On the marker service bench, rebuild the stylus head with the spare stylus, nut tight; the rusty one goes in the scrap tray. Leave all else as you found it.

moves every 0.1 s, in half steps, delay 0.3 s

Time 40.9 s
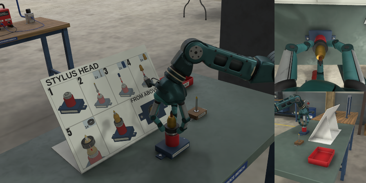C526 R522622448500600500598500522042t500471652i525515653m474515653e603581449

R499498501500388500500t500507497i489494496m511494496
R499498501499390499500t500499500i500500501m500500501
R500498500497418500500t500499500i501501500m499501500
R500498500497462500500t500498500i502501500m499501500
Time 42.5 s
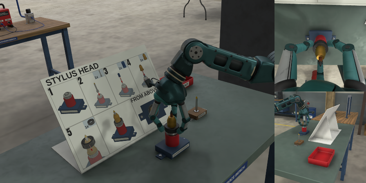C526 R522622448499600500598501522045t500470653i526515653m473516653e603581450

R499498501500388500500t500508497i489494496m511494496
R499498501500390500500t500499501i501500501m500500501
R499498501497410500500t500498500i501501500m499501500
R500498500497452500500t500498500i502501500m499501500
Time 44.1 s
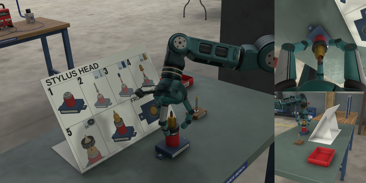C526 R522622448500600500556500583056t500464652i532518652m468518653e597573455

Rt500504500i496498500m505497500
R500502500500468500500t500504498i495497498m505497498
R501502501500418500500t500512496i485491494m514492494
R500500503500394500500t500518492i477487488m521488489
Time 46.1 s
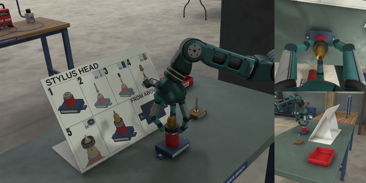C526 R522622448500600500597500525044t500470652i526515652m473516653e603580450

R499500501500388500500t500519492i477487488m523487488
R499500501500386500500t500509497i489494496m511494496
R500498503500386500500t500499501i501501501m499500501
R500498500497416500500t500498501i502501501m499501501
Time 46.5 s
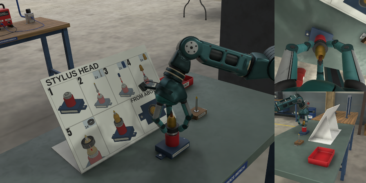C526 R522622448500600500578500562039t500473652i524514652m476514652e600578453

R500500500497460500500t500498500i502501500m498501500
R500500503499518499500t500497500i502501500m498501500
R500500503501572499500t500496500i503502500m498501500
R503500500500604500500t500494500i505503500m495503500
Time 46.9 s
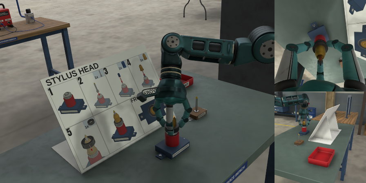C526 R522622448500600500512500599043t500471653i526515653m474515653e590563457

R503500497500612500500t500498500i502501500m499501500
R501500499500612500500t500505500i495497500m505497500
R500500497500612500500t500505500i495497500m505497500
R500500497499582501500t500506500m505497500
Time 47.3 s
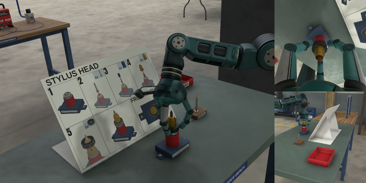C526 R522622448500600500553499585050t500466653i528516653m471517653e596573455

R499498499501538501500t500506498i493496497m507496497
R500500500503480500500t500515494i481489491m519489491
R500500500501426499500t500521490i473484484m528484484
R500498500500396500500t500518492i476486487m524486487
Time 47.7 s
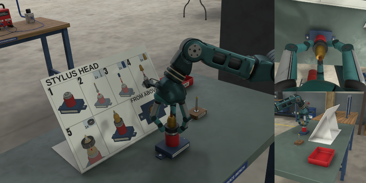C526 R522622448500600499597500526043t500470653i526515653m474515653e603581450

R500498503499388501500t500516493i479488489m522488489
R500498503497386500500t500507497i490494496m511494496
R499498501499388499500t500499500i500500501m500500501
R500498500499416499500t500499500i501501500m499501500
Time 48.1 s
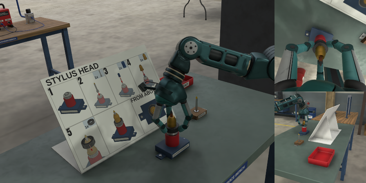C526 R522622448500600501571499570038t500473652i524514651m476514652e598575454

R500498500497460500500t500499500i502501500m499501500
Rt500498500i502501499m499501499
Rt500497500i503502500m498501499
Rt500494500i505503500m495503499
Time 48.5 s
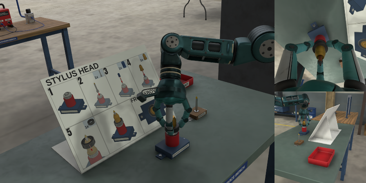C526 R522622448500600500514500599042t500471652i525514652m474515653e590563457

Rm495503500
Rt500496501i504502501m497502501
R499500501501532499500
R500500503501578499500
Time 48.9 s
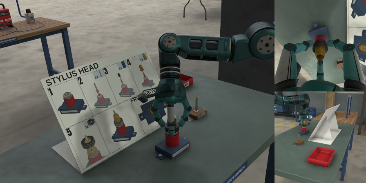C526 R522622448500600499510501600048t500467652i528516652m472516652e589562457

R503502500500606500500
R504500498501612501500t500502500i499499500m501499500
R503500497501612501500t500506500i495497500m505497500
R500500497500610500500
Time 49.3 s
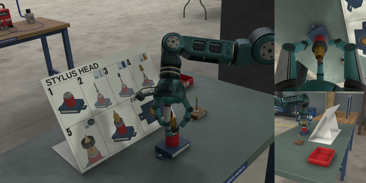C526 R522622448501600500546500589056t500463653i532518653m468518653e596573455

R499500499499578501500t500506500i495497500m505497500
R499500499t500505500i495497500m505497500
R501500499503474500500t500504498i495497498m505497498
R501500501501424499500t500511496i486492494m515492494
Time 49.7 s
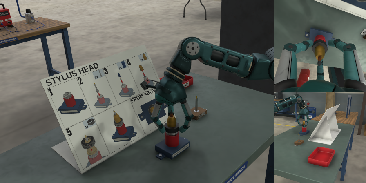C526 R522622448500600499596500529047t500469653i528516653m472516653e603580450

R499500501500396500500t500518492i478487488m521488489
R499500501500388500500
R500496500499418501500m520488490
R500494500497464500500t500518492i479487489m521488489
